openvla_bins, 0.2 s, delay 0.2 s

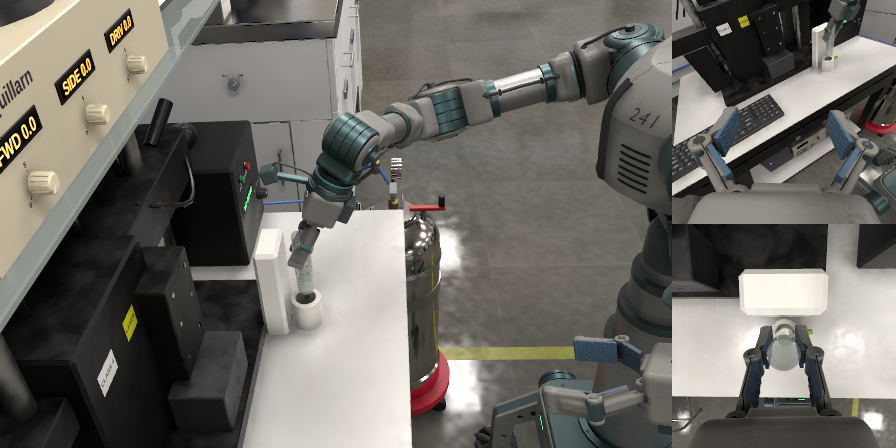R -60 46 1080, -38 75 54, 3 -58 82, 26. L 232 153 690, -82 2 58, 54 -31 78, 96. Base. Camera 805, -7 -82 -57

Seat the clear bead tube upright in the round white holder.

128 135 134 128 128 128 46 128 128 128 128 128 128 255 128 128 128
